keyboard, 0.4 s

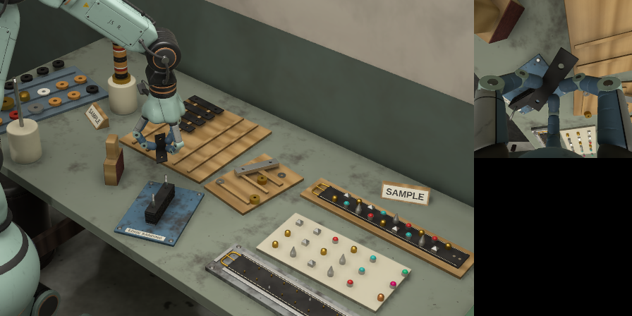R -141 1034 1479, -1 100 0, 99 1 12, 24, tips 0 -25 133, 15 10 131, -15 10 131. Base. Camera 1133, 1 58 81, 100 -2 0

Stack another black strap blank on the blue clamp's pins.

> d4 s72 e16 x15
